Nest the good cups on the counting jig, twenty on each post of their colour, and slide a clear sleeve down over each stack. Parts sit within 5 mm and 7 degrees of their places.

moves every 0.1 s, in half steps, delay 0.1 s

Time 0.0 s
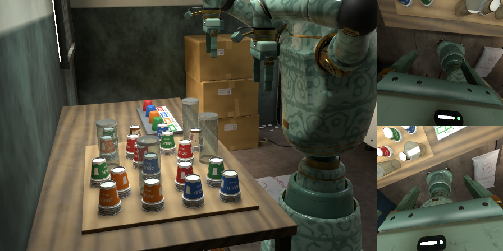C518 R521549615500600500490500600110e539501686 L554561531501600500490500600110e593508471

hold
R505500515
R512500536
R522498561 L502498501
R528498581
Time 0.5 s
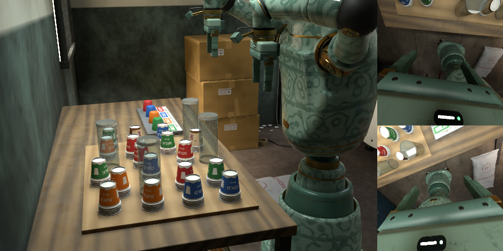C518 R523549622500600500490500600110e542502693 L554561531501600500490500600110e593508471

R533500591
R533500595
R533500595
R533498595
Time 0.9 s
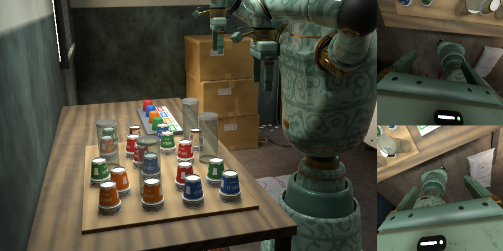C518 R530549642500600500490500600110e554506711 L554561531501600500490500600110e593508470

R531500584
R525500567
R515500542
R506500517 L500500500
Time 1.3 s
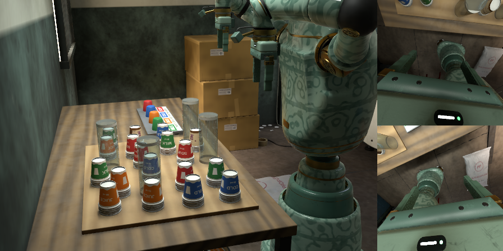C518 R535549657500600500490500600110e564512722 L554561531501600500490500600110e593508470

hold
hold
hold
hold
R500498500
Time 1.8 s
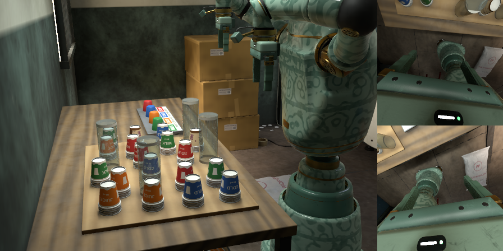C518 R535549657500600500490499600110e564512722 L554561531501600500490500600110e592508471

hold
R502498501
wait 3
L500500500
L492502497503498503500
L480504491508494507500e505530485
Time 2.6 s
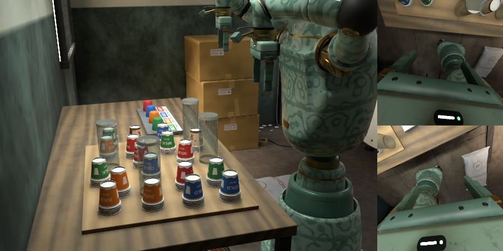C518 R535549657500600500490500600110e565512722 L554561531501600500490500600110e593509470

R500498500 L467508479511490510500e508550477
L457516465512486513500e514564473
L452520446513478516500e527574472
L451526425513470517500e545582470
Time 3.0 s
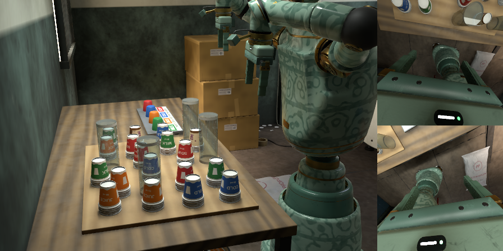C518 R535549657500600500490500600110e565511722 L546564526492599508482490598110e596522465

L458532399508462518500e563580472
L472538373501454515500e578570479
L491542350493448512500e589560490
Re501498498 L515542335486448510500e595546496
